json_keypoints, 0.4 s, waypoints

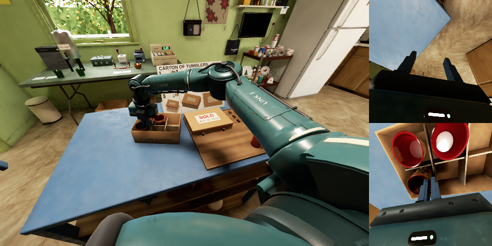R 581 -76 80, 5 6 -100, -49 -87 -8, 5. L 445 328 197, 27 0 -96, -24 97 -7, 68. Base. Head -27 40. Camera 105 -39 474, 68 -35 -65, -45 -89 0
{"right": {"points": [575.4, -83.7, 199.2, 587.2, -65.3, 80.5, 574.8, -87.4, 78.6]}, "left": {"points": [413.0, 328.1, 313.1, 434.2, 370.3, 194.3, 455.8, 284.9, 200.6]}, "base": [0.0, 0.0, 0.000], "head": [-0.470, 0.702]}

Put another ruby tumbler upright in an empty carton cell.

{"right": {"points": [575.2, -83.7, 192.7, 585.8, -67.5, 73.9, 576.1, -84.9, 72.3]}, "left": {"points": [412.5, 327.7, 313.7, 433.8, 370.0, 194.9, 455.4, 284.5, 201.2]}, "base": [0.0, 0.2, -0.001], "head": [-0.463, 0.703]}
